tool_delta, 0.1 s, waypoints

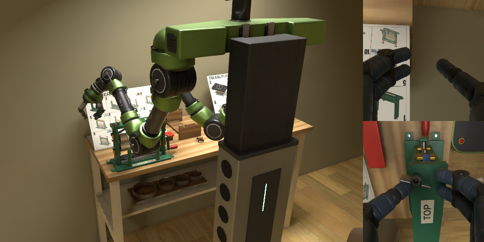R -97 604 1494, 2 100 -4, 54 -4 -84, 27, tips 0 -21 145, 12 22 146, -12 23 147. L -424 609 1444, -25 94 23, -88 -12 -46, 30, tips 0 24 146, 12 -23 147, -12 -23 147. Base. Camera 840, 0 40 92, 100 -1 0

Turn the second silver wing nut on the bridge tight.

R517501500500500501505t500495501i500500500m500500499 L501499499500500500499i500500500m500500500 B500499500
